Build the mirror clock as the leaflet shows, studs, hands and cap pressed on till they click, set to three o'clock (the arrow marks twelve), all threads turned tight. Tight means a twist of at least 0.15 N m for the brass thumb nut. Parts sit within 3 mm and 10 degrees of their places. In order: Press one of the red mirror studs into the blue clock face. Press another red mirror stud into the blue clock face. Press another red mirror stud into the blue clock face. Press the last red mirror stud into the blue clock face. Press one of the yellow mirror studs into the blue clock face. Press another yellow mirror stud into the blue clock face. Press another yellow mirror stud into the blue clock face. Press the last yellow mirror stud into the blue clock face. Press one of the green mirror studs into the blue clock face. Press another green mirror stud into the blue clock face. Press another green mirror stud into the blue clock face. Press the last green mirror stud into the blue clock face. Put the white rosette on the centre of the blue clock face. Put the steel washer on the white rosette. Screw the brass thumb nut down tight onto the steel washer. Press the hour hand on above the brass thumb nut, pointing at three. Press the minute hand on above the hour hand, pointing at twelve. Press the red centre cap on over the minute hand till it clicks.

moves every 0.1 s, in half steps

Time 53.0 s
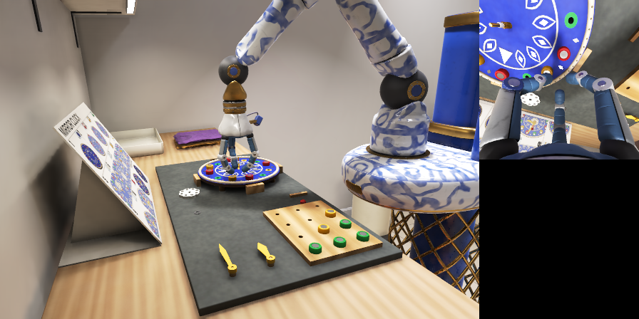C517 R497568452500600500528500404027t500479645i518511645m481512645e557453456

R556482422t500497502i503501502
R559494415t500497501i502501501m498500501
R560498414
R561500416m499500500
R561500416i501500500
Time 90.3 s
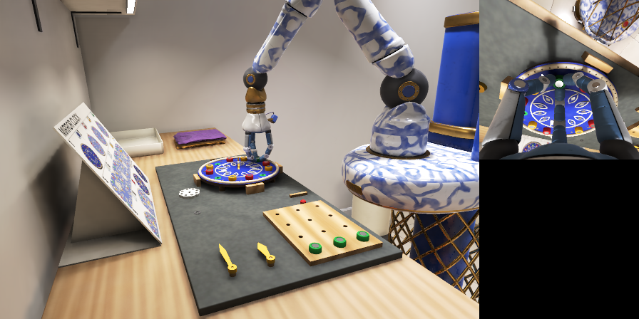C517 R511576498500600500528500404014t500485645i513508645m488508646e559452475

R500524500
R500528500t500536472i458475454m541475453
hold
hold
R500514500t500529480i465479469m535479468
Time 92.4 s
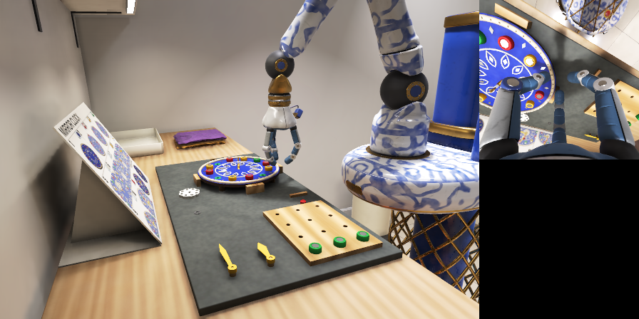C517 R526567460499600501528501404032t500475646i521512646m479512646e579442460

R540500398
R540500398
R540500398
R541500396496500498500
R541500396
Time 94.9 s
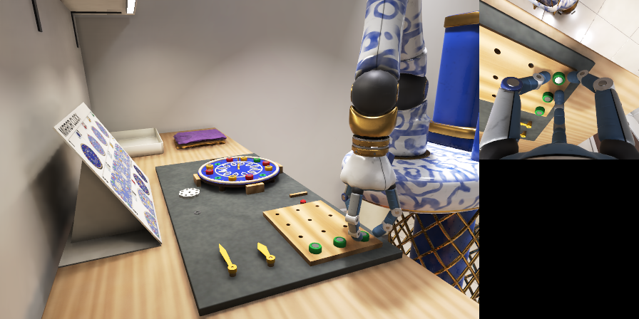C517 R555579384500600500528500404032t500476646i520512646m480512646e578451427

R501512502t500504500
Rt500504500i496498500m504498500
Rt500504500i496498500m504498500
Rt500504500i496498500m504498500
Rt500504500i496497500m504498500
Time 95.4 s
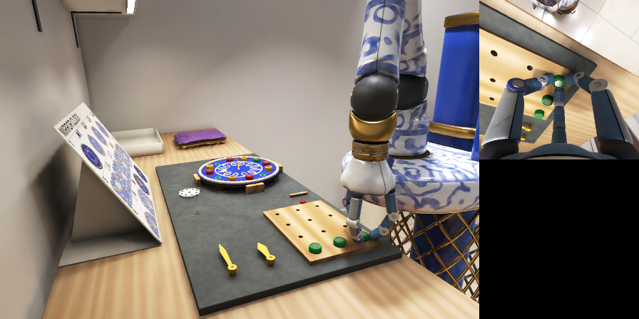C517 R555580385500600500528500404019t500482647i515509647m485509647e578451426

R500502500t500501500i500499500m501499500
R500500500t500507497i491494495m509494495
R500490500t500514493i482489489m518489489
R498474501t500519490i477487484m523486484
R495452511t500518490m522487485
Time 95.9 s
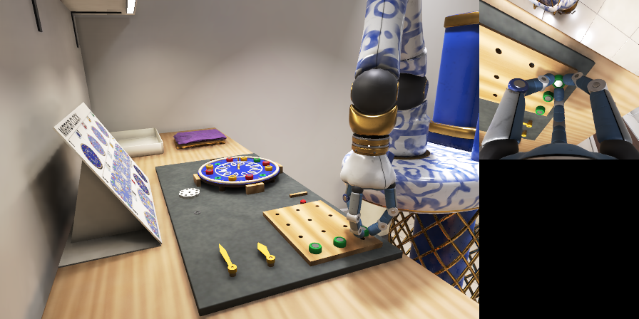C517 R555576385500600500528500404015t500483646i513508646m487507646e579450427

R490440524
R476444550i479488486
R461458574
R453478587
R451492593
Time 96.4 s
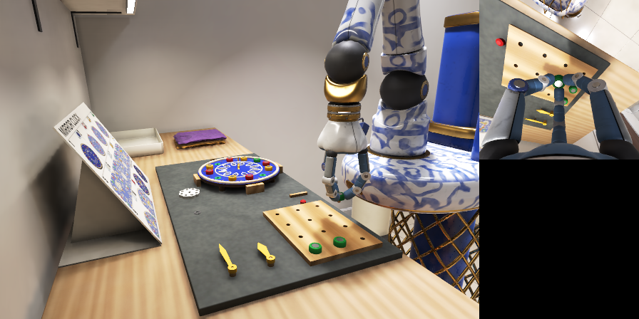C517 R547566402500600499528499404015t500484646i513508645m487507646e583443442

R450498594
R451498596
R451500596
R453500594
R450500594
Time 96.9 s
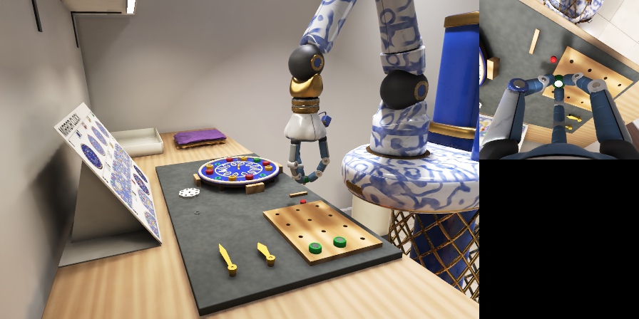C517 R534566427501600499528499404015t500484646i513508645m487507646e581442451

R450500594
R450500594
R453500594
R453500594
R453500594
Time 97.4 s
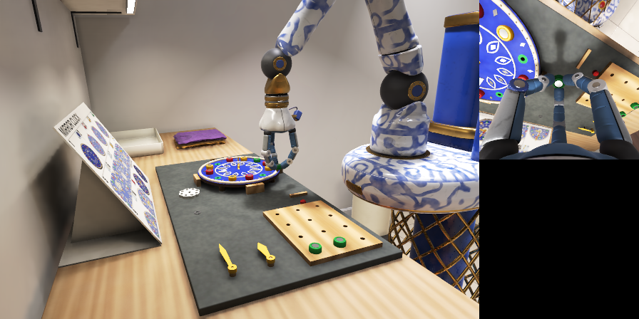C517 R521566451501600499528499404015t500484646i513508645m487507646e576443458

R456502585
R464508572
R476512547
R486516526
R495512511
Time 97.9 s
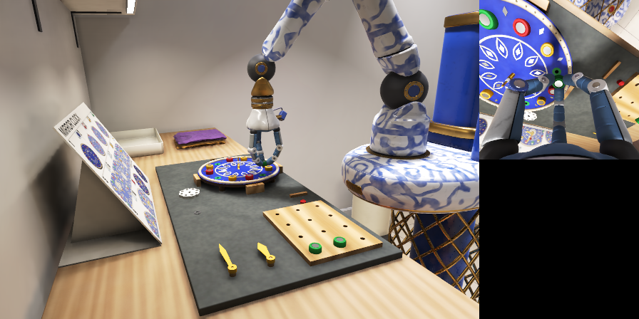C517 R514569465501600499528499404015t500484646i513508645m487507646e569446463

R498504504501498502500
hold
R502498499501500502500
hold
hold
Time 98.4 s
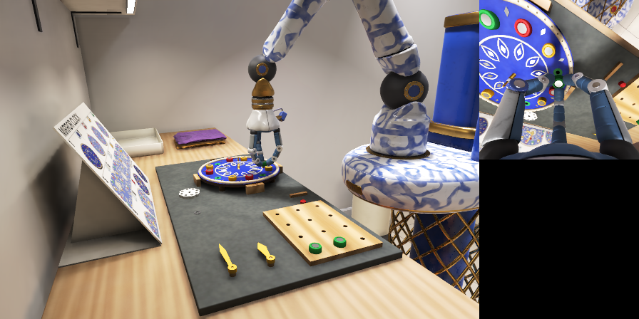C517 R514569465500600500529500404015t500484646i513508645m487507646e569446463

R497508499t500522487i475484481m526484480e492504491
R496518501t500533476i463478464m538478463
R497522499t500537471i459476456m541476455
R498522501t500537471i459476455m541475454
R500518500i459475455
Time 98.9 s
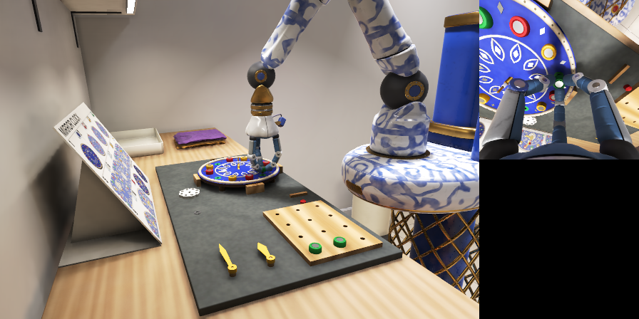C517 R513573465500600500529500404014t500485645i513508645m488508645e565448461

R500516500
R500514500
R500516500
R500518500
R500520500
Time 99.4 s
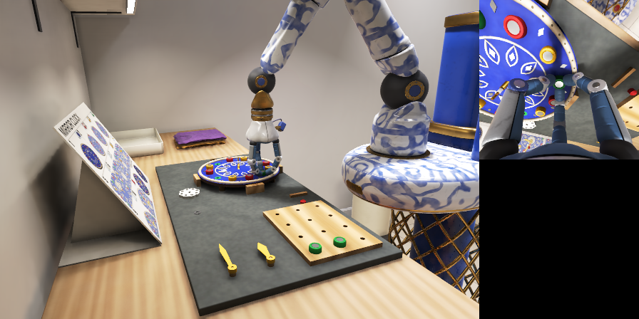C517 R513576465500600500529500404014t500485645i513508645m488508645e563449462

R500524500
R500528500
hold
hold
R501514497t500528481i466479470m534479469
R501502497t500510495i486492493m514492493
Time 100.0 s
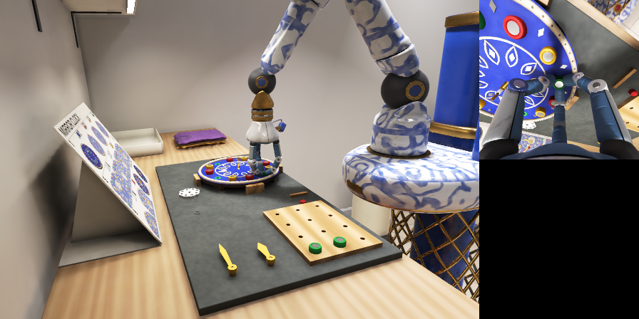C517 R513577465499600500529500404014t500485644i513508645m488508645e563449462

R500500500t500500499i500500501m500500501
R500500500t500499500i500501500m499501500
Ri501501499
R500498500t500499499i501501499m499501499
R501484497t500497499i502502499m497502499
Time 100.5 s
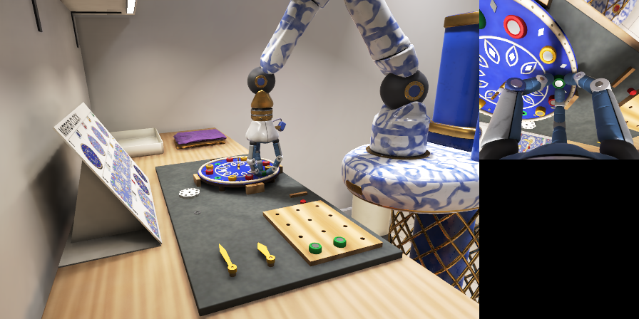C517 R513576465500600500529500404020t500481645i515509645m486509645e563449462

R503468491i502502500
R513458465t500498500i503502500m496502500
R523458437t500498501i504502501m496502501
R530470412t500498502i503501502m496501502
R536486399t500497502i503501502
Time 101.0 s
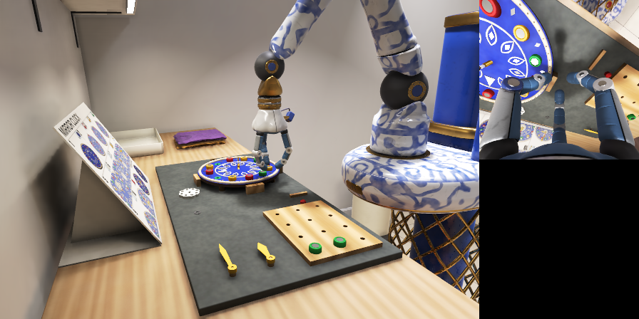C517 R519567451499600500529501404029t500478646i520512646m481512646e572444458

R539496392
R537500393499500498500m499500500
R537500393
R539500392
R539500392
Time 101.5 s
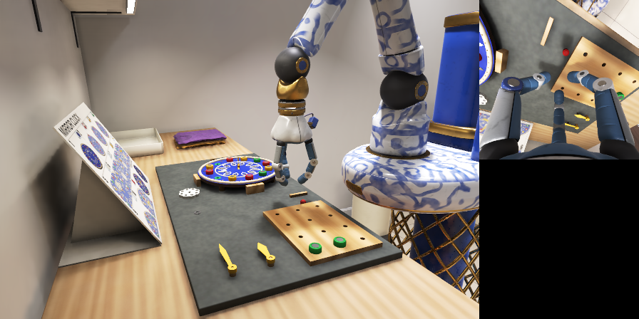C517 R529567422500600501529501404032t500476646i521512647m479512646e577444449

R539500392
R537500393
R539500392
R537502393
R538506395
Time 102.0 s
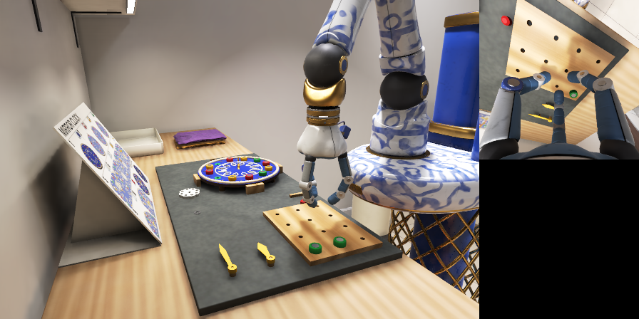C517 R538567394500600501529501404032t500476646i521512647m479512646e577446438

R533516406
R530526422
R517532453e494522458
R507532481
R501520494497500499500
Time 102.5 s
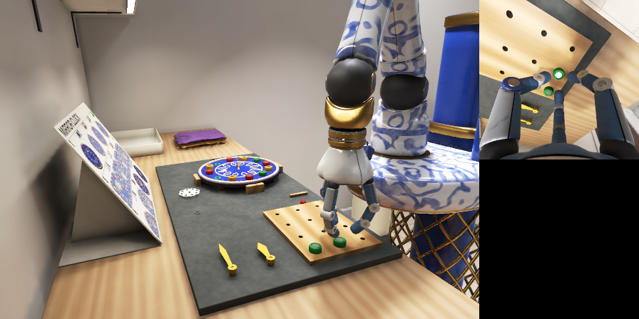C517 R543574380500600501529501404032t500476646i521512647m479512646e575452426

hold
hold
hold
hold
R498510501
R498520501
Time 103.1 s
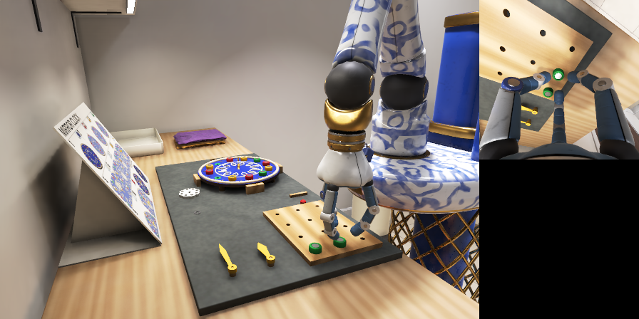C517 R543575380500600500529500404032t500476646i521512647m479512646e575453425

R498524501
R501522502t500502500i497498500m502499500
R501518502t500504500i495497500m504498500
R500512500t500504500
Rt500504500i495497499m504498500
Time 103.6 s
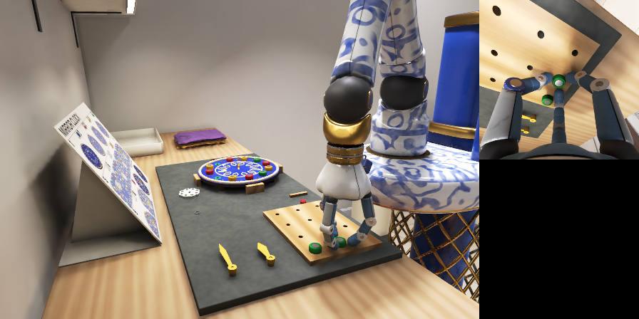C517 R543580380500600500529500404025t500479646i517510647m482510646e572455423

Rt500504500i495497500m504498500
Rt500504500m504498500
Rt500504500i500501500m504498500
Rt500501499i498499499m501499499
R500500500t500508496i489494494m510494494
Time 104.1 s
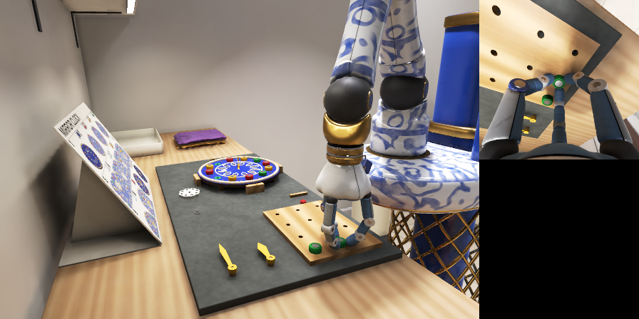C517 R543580380500600500529500404019t500483647i515509647m485509647e572455423

R500490500t500514493i480488488m518489489
R499474503t500519490i476486483m523486484
R492452510i477486484m522487485
R483438521
R465444545i478487485m522488486
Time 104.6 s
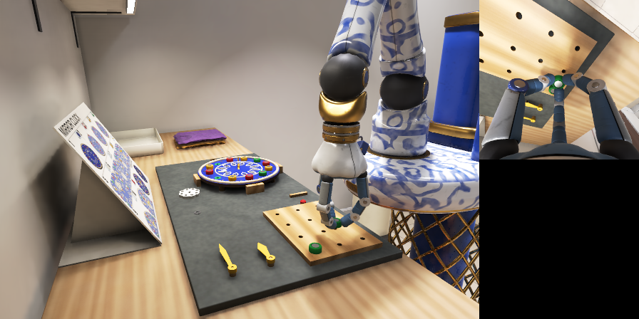C517 R541570383500600500529500404015t500484646i513507646m487508646e575451428

R449458568
R439478582
R436492584
R434498585
R435500587
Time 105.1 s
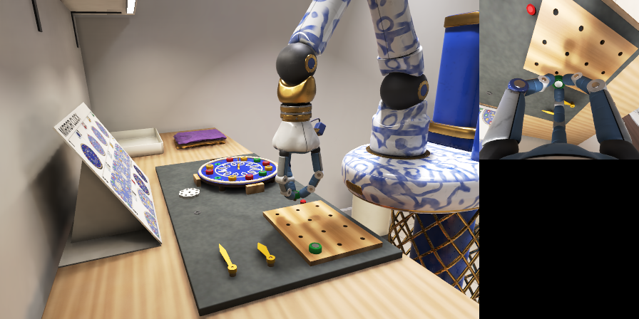C517 R525566405501600499529499404015t500484646i513507646m487508646e572448440

R437500586
R436500584
R436500584
R435500587
R435498587
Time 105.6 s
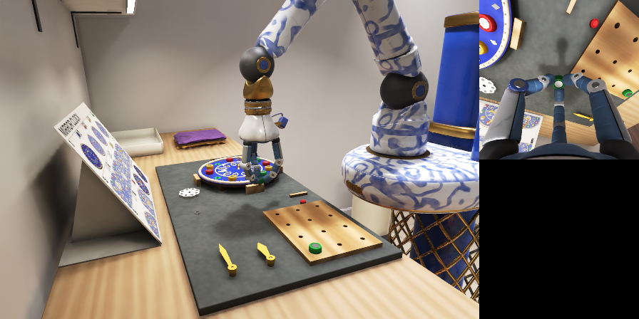C517 R508566427501600499529499404015t500484646i513507646m487508646e565449448

R437500586501500502500e471512522
R437500586
R436500584
R434500585
R438500583
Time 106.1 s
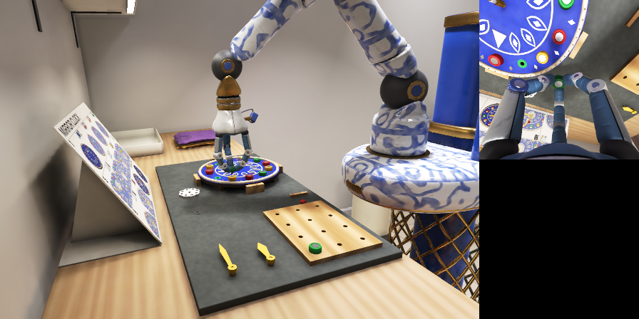C517 R491566450501600499529499404015t500484646i513507646m487508646e556454456

R443504577
R451506567
R468512546
R482516524
R494512509
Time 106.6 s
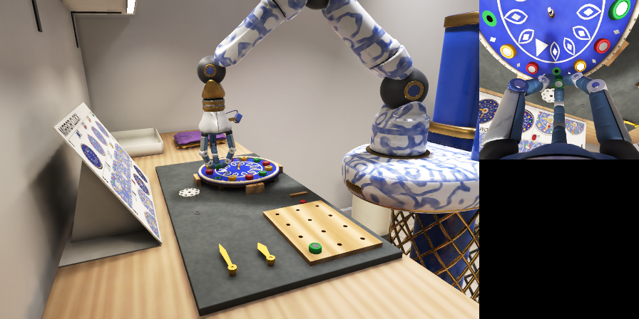C517 R481569462501600499529499404015t500484646i513507646m487508646e548460462

R498504504501500502500
hold
hold
R500508500t500522487i473484480m526484481
R499516503t500533476i462477463m538478464
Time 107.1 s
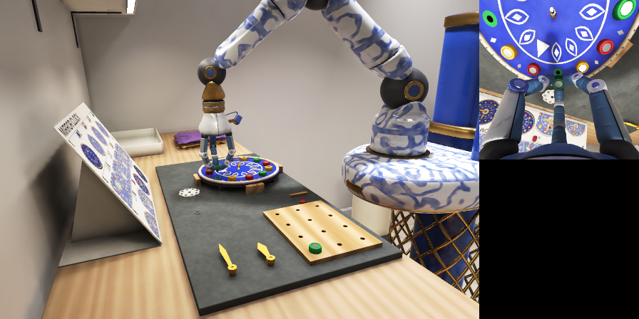C517 R481570463500600500529500404015t500484646i513507646m487508645e548460462

R499522503t500537470i458475454m541476455
R501522502m541475455
R500518500i458476454m541475455
R500514500t500535472
R500514500t500535473
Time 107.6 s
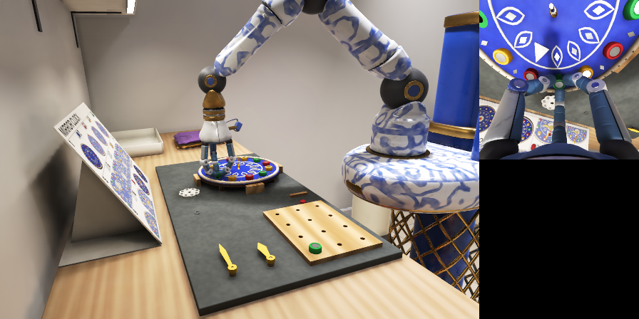C517 R481575463500600500529500404014t500486644i512507645m487509645e546462462

R500516500
R500518500
R500518500
R500524500
R499528498
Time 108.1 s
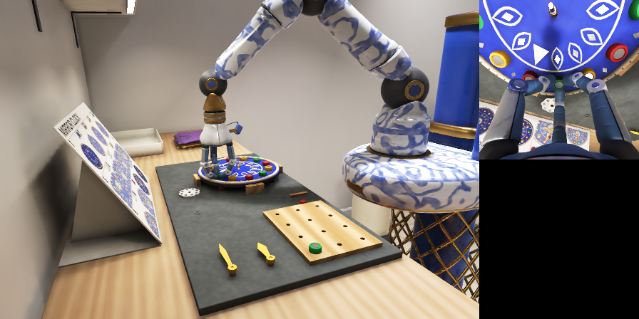C517 R481577463499600500529500404013t500486644i512507645m487508645e545463462

hold
hold
R499514498t500528481i465479469m535479469
R499502498t500510495i486492492m514492492
R499500498t500499500i499500500m500500501
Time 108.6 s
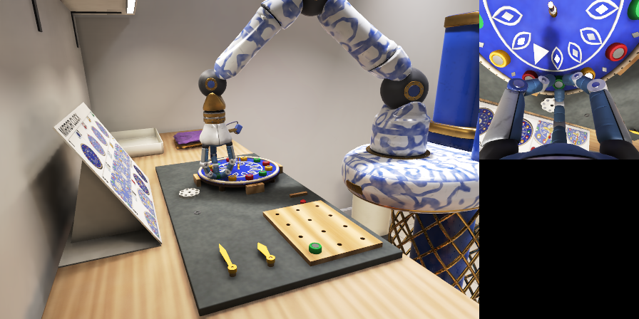C517 R481576463500600500529500404015t500484645i513507645m487508645e545463462

Ri500501500m499501500
R500500500t500499500i500501500m499501500
R500498500t500499499i501501499m498501499
R501484497t500497499i503502499m496502500
R503468491t500497499m496503500
R518458469t500498500i503502500
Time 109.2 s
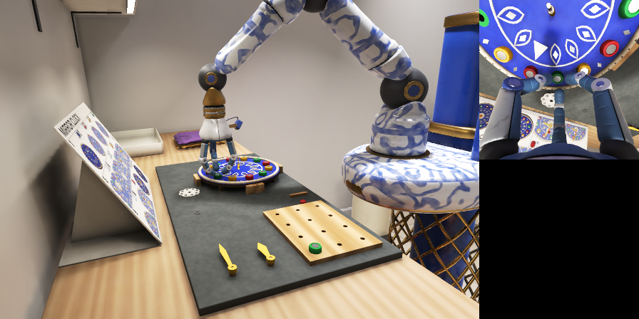C517 R482572462500600500529500404024t500480644i517510645m482511645e547461462

R533460444t500498501i504502501m497501501
R546470421t500498502
R552484409t500497502i503502501m498500501
R555496403i502501501
R555500403e529486454
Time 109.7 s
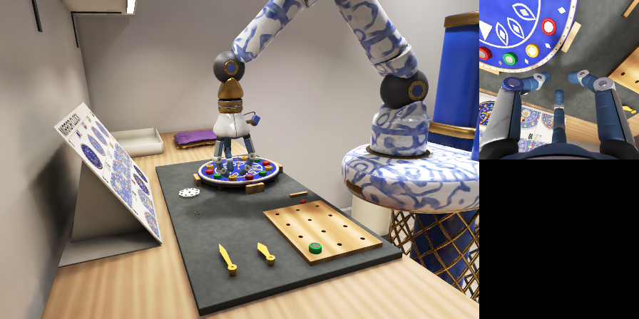C517 R494567440499600500529500404031t500476646i521512646m480512646e556454454

R555500403m499501500
R557500402
R555500403
R556500404
R555500403499500498500
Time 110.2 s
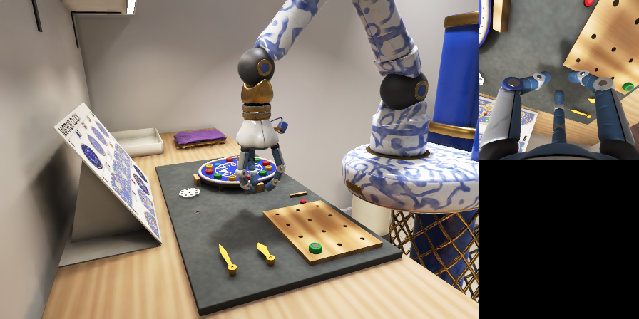C517 R509567414500600500529500404032t500476647i521512646m479512646e564451443

R555500403
R555500403
R556500404
R556500404
R555506406
